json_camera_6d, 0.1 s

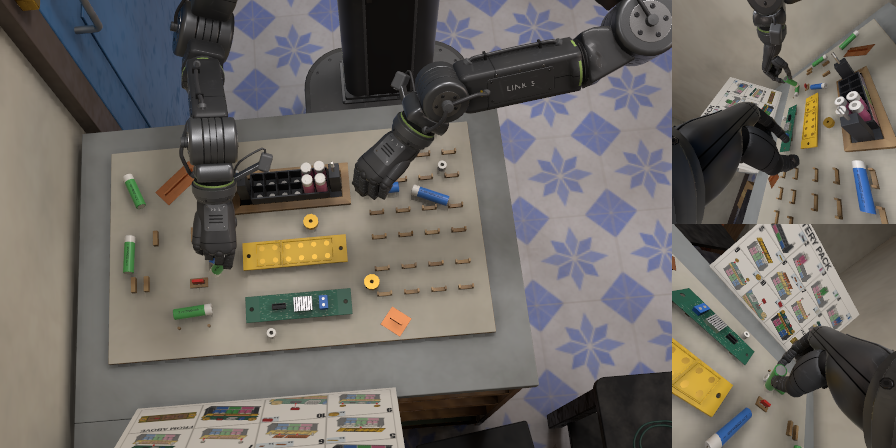R -173 50 1306, -8 48 88, 8 88 -47, 5, tips 11 28 104, 14 52 105, 5 38 53, -9 35 47, -18 35 43. L 57 -60 1310, -5 50 86, 80 -50 33, 11, tips 13 -23 105, 13 -56 106, 5 -37 62, -8 -34 55, -18 -33 50. Base. Camera 1364, -6 -32 -95
{"right": {"position": [-0.173, 0.050, 1.306], "rotation": [0.994, -0.026, 0.110, 0.075, 0.879, -0.470], "gripper": 0.005, "thumb": [0.011, 0.028, 0.104], "index": [0.014, 0.052, 0.105], "middle": [0.005, 0.038, 0.053], "ring": [-0.009, 0.035, 0.047], "little": [-0.018, 0.035, 0.043]}, "left": {"position": [0.057, -0.060, 1.310], "rotation": [-0.594, -0.709, 0.380, 0.803, -0.496, 0.331], "gripper": 0.011, "thumb": [0.013, -0.023, 0.105], "index": [0.013, -0.056, 0.106], "middle": [0.005, -0.037, 0.062], "ring": [-0.008, -0.034, 0.055], "little": [-0.018, -0.033, 0.050]}, "base": [0.000, 0.000, 0.000]}

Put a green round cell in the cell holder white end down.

{"right": {"position": [-0.139, -0.002, 1.309], "rotation": [0.988, -0.110, -0.109, 0.048, 0.887, -0.459], "gripper": 0.000, "thumb": [0.014, 0.046, 0.097], "index": [0.016, 0.035, 0.099], "middle": [0.005, 0.038, 0.053], "ring": [-0.009, 0.036, 0.047], "little": [-0.018, 0.034, 0.043]}, "left": {"position": [0.057, -0.060, 1.310], "rotation": [-0.595, -0.708, 0.381, 0.803, -0.496, 0.331], "gripper": 0.011, "thumb": [0.012, -0.023, 0.105], "index": [0.013, -0.056, 0.106], "middle": [0.005, -0.037, 0.062], "ring": [-0.008, -0.034, 0.056], "little": [-0.018, -0.033, 0.050]}, "base": [0.000, 0.000, 0.000]}
